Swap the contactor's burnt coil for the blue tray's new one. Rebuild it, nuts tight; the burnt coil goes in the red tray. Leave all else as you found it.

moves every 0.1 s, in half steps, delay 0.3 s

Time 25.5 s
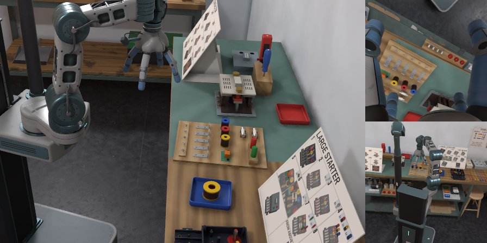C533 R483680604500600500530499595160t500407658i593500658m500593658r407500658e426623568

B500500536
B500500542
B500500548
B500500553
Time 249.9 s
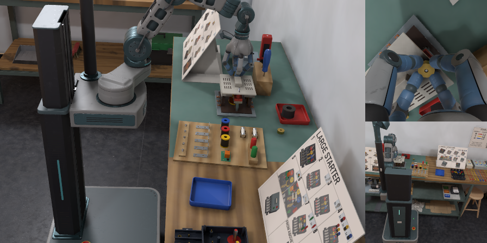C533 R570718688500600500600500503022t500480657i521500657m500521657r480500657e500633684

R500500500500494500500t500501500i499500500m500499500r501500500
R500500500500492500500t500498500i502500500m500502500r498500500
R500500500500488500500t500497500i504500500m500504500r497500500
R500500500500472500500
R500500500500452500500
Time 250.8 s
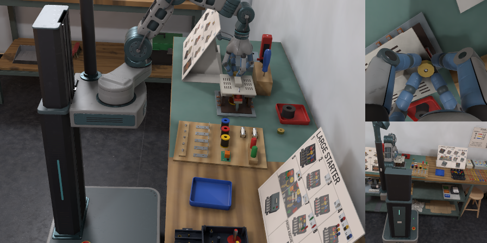C533 R570718688500600500595500532030t500476658i525500657m500525657r476500657e500632684

R500500500500388500500t500499500i501500500
R501500497500390500500t500499500i501500500
R499500498500390500500
R501500497502388499500e500498500
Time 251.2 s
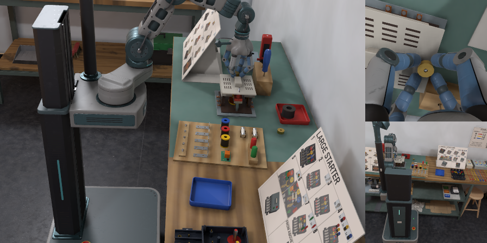C533 R570718688500600501543499590030t500475658i525500657m500525657r475500657e501632683

R502500499502388499500t500497501
R500500500502388499500
R500500500500388500500t500499500
R500500500500392500500
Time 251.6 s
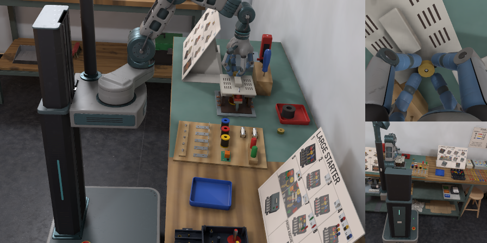C533 R570718687500600501464499593030t500476657i525500657m500525657r475500657e501631683

R498500501502404499500
R500500500502422499500
R501500497500456500500
R500500500500484500500i502500501
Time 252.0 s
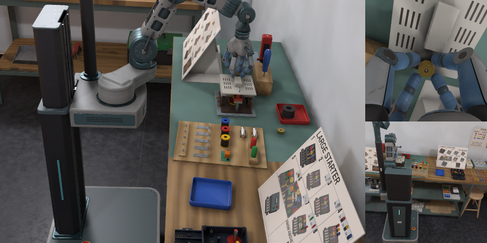C533 R570718688500600500409500540032t500474657i525500657m500525657r475500657e502630682

Ri503500501
hold
Ri503500501
Rt500505500i497500501m500495500r505500500
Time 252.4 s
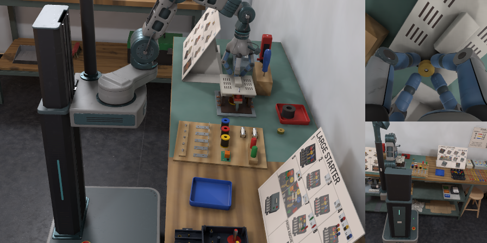C533 R570718688500600500401500513032t500474657i524500657m500525657r475500657e502630681

hold
R501502497t500505500i496500500r505500500
Rt500505500i494500500m500495500r505500500
Rt500503499i495500498m500496498r504500498
R500500500t500506496i489500494m500489494r511500494
Rt500511493i483500490m500483490r518500490
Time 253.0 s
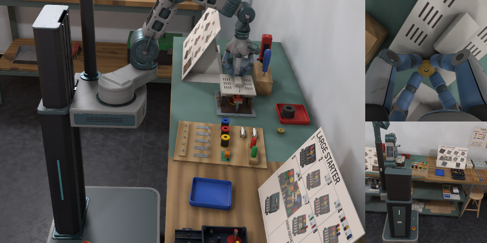C533 R570718688500600500401500514024t500479658i522500658m500522658r479500658e502629681

Ri482500490m500482491r518500490
R500498500500516500500t500510495
R500498500500544500500i483500491r517500491e497506507
R500498500500574500500
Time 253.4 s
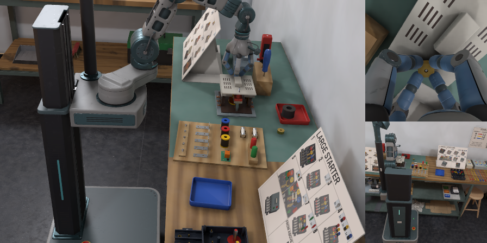C533 R570718688500600501401500514021t500480656i520500657m500520657r480500657e502630681

R500498500498596501500
R500498500498606501500
R500498500498610501500
R500498500499612498500
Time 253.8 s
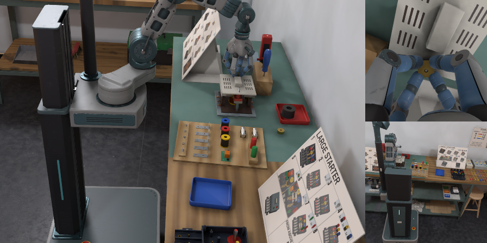C533 R570718688500600501413499550020t500480656i520500657m500520657r480500657e502630682

R500498500499612498500
R500498500498612501500e497508507
R500498500499612503500
R500498500500612500500
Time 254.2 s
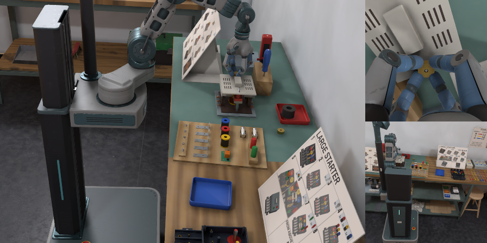C533 R570718688500600500476500597020t500480656i520500657m500520657r480500657e501631683

R500498500500612500500
R500498500498612501500
R500498500498610501500
R500498500500602500500
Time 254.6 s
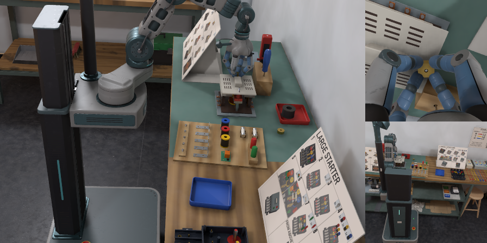C533 R570718688500600501554499584020t500480656i520500657m500520657r480500657e501632684

R500498500500588500500e499508506
R500498500500562500500
R500498500500530500500
hold
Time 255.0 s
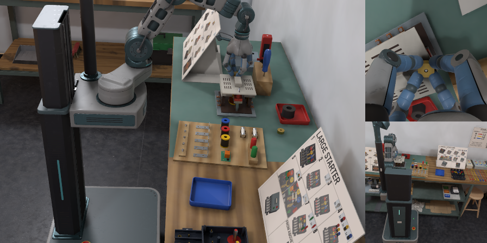C533 R570718688500600500597500524020t500480656i520500657m500520657r480500657e501632684

hold
hold
hold
hold
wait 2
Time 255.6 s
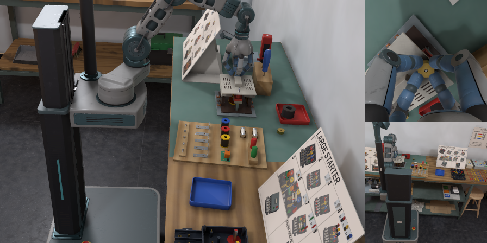C533 R570718688500600500600500504020t500480656i520500657m500520657r480500657e500633685

R500498500500498500500t500505498i491500496m500491496r509500496
R500498500500494500500t500501500i499500500m500501500r501500500
R500498500500492500500t500498500i502500500m500502500r498500500
R500498500500488500500t500497500i503500500m500503500r497500500
R500498500500472500500
R500500500500450500500
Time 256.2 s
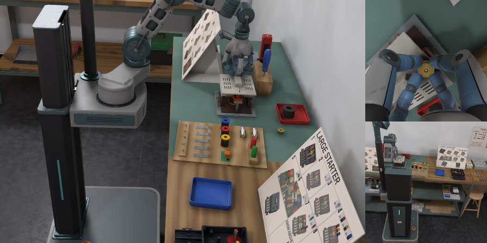C533 R570718688500600500600500506023t500479657i521500658m500521657r479500657e500633685

R500500500500422500500
R500500500501402502500t500501500
R500500500501392502500
R499500498500388500500t500500499i501500500r499500500
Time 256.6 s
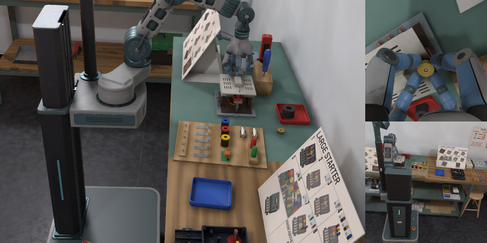C533 R570718688500600500594500533028t500476657i523500657m500523657r477500657e500633684

R499500498502388499500t500499500m500501500e497500499
R500500500502388499500i501500500
R500500500500390500500i501500500
R502500499500390500500t500499501
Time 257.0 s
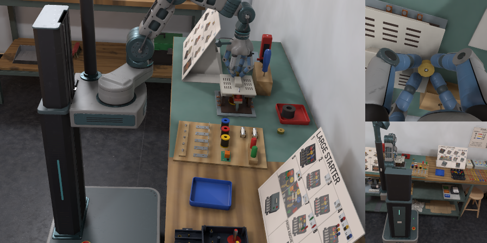C533 R570718688500600500543500590028t500477656i524500657m500523657r476500657e501632683

R500500500500388500500
R498500501502388499500
R500500500502388499500t500499500m500501500r499500500
R500500500502392499500e499498498
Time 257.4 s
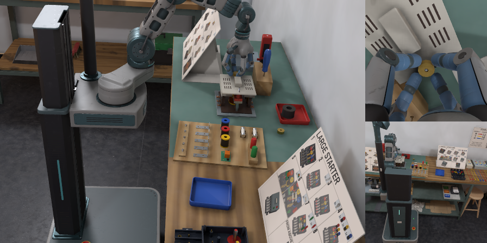C533 R570718688499600500465499594029t500476657i525500657m500524657r476500657e501631683

R500500500500404500500
R498498501500422500500
R499500498500456500500
R501500497500484500500
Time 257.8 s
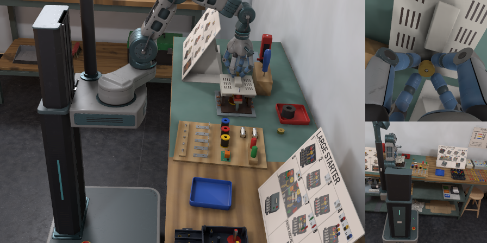C533 R570718688500600501409500541031t500475657i525500657m500525657r475500657e502630682

hold
Ri503500501
hold
hold
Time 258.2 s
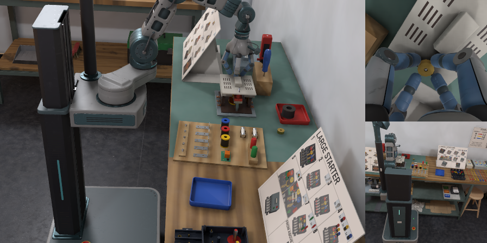C533 R570718688500600500401500513031t500475657i524500657m500525657r475500657e502630682

Ri503500501
R501502497i504500501
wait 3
Rt500505500i498500501m500496500r505500500
Ri497500501
Rt500505500i497500501m500496500r505500500
Rt500501500i496500500m500496500r499500500
Rt500501499i499500499m500499499r502500499
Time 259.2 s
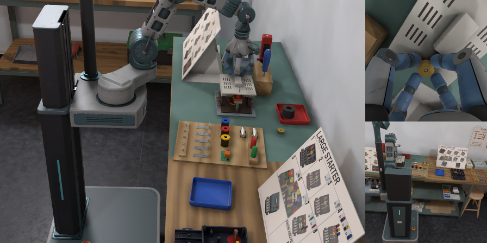C533 R570718688500600500401500514027t500477657i522500657m500523657r477500657e502630682

Rt500506497i492500496m500493497r509500496
Rt500509496i488500494m500488494r515500493
Rr514500494
R500500500500516500500
R500500500500544500500
R500500500500574500500
